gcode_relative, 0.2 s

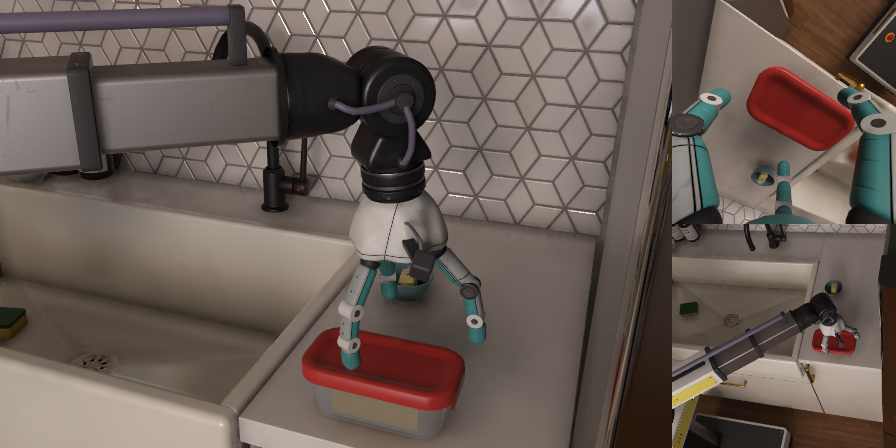R 608 447 120, 9 8 -99, -100 -1 -9, 130, tips 0 -73 147, 63 37 147, -63 36 147. Camera 773 -163 495, -34 86 -39, 93 37 0

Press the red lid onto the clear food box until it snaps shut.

G91 G1 X-7.4 Y-5.0 Z7.3 A5.3 B-6.6 C-0.3 S130.2
